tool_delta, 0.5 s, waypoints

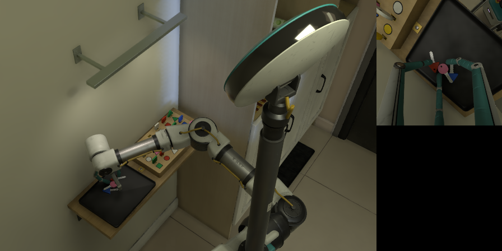R -252 1495 1036, 10 98 20, -42 22 -88, 41, tips 0 -27 200, 24 13 199, -23 13 200. Base. Camera 1514, 2 74 67, 100 -3 0

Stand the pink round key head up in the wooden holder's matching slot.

R499501502500500500483t500510500i494497500m507496499 B500500500
